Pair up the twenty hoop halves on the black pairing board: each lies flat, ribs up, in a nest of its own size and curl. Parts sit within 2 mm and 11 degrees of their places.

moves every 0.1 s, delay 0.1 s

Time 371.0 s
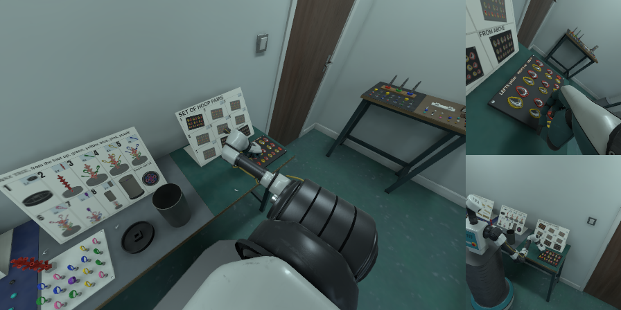C547 R525654389499600500580501560000t517538606i519553608m506544567r490541560l478540554e553617311 E452547

R538502507500496500500
R528506505500497500500
R515507503
R507505501
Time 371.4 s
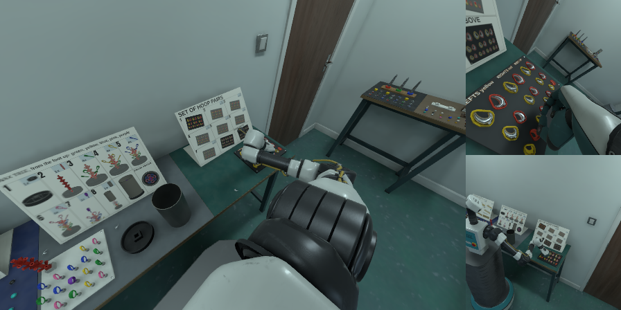C547 R539656392499600500577501564000t517538606i519553608m506544567r490541560l478540554e574598315 E452547

R502502500
hold
hold
hold
hold
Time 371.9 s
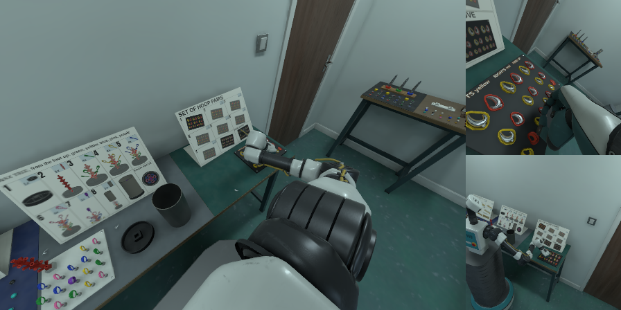C547 R541657392499600500577501564000t517538606i519553608m506544567r490541560l478540554e575597315 E452547

hold
hold
R498499500
hold
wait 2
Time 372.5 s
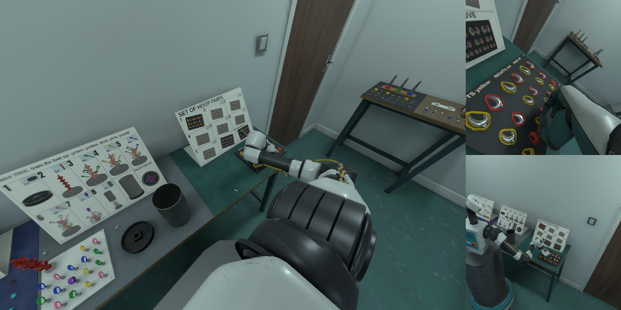C547 R540657393499600500577501564000t517538606i519553608m506544567r490541560l478540554e575597315 E452547

R500503497500499499500
R500508494
R500510493501500499500
R499508495
R499506497t501502499i500497498m500500501r500500501l501500501
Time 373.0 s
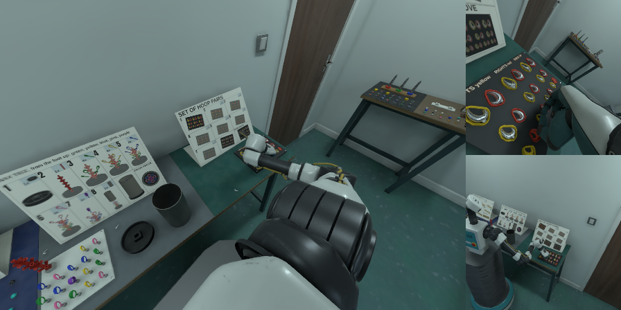C547 R541660391500600500576500565000t517538606i519553608m506544567r490541560l478540554e574600313 E452547

R499504499
hold
R499500500
hold
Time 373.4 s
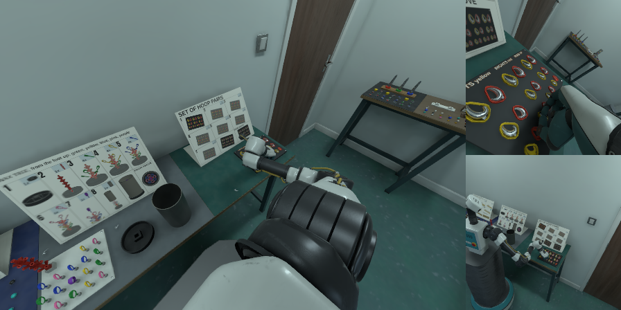C547 R541663391500600500576499565000t517537606i519553608m506544568r490541561l479540555e573603311 E452547

hold
Ri500498499
R499499499t500501500i500499500
Rt500499500i500501500
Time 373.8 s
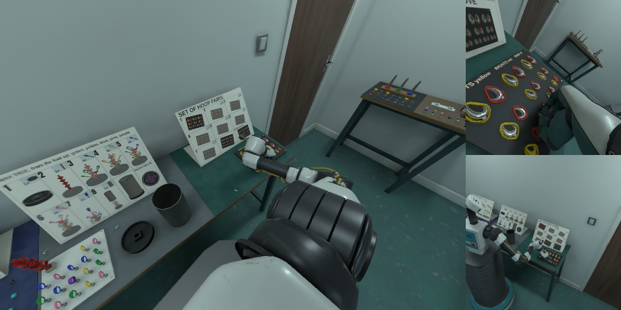C547 R541663391500600501576499565000t517537606i519553608m506544568r490541561l479540555e573603311 E452547

Rt500496500i500503500
Rt500494501i499506500
Ri499509500m500500502r500500502l500500502
Rt500496500i499508500r500499503
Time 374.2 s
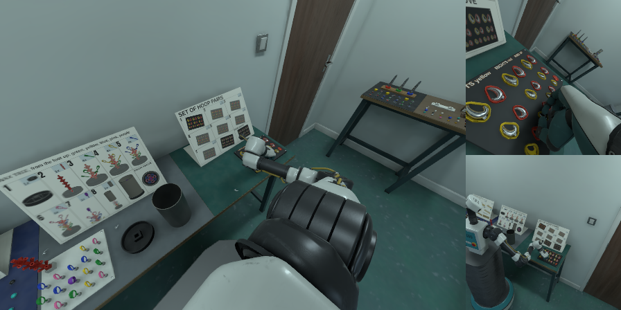C547 R541663391500600501576499565001t517534606i519557607m506544568r490541561l479540555e573603311 E452547

Rt500500499i499506500m500500502
Rt500501499i500501500m500500502r500499503l500500502
Ri500499501m500499504r500500502
Rr500500502
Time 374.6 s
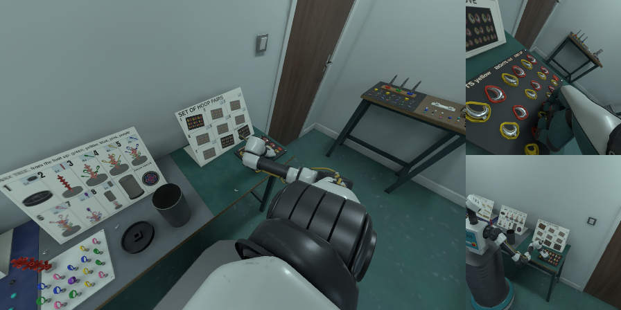C547 R541663390500600500576499565006t517532606i518563607m506544571r490540564l478540558e573603311 E452547

Ri500498500m500500502
Rm500500501l500499501
hold
R499498499
R499495499l501500501
R500491500
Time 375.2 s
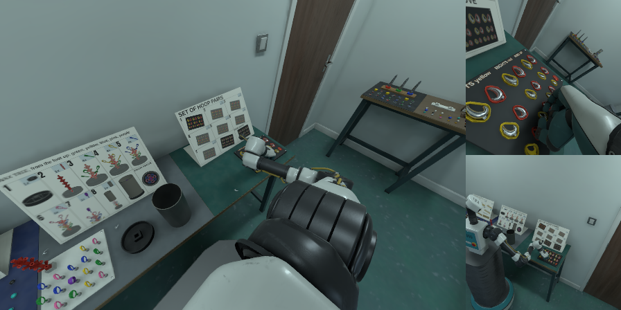C547 R541663390500600500576499565004t517533606i518561608m507543574r490540566l478539559e573603311 E452547

R500487500
R496484499500498500500
R489482498500494500500
R479481497500490500500
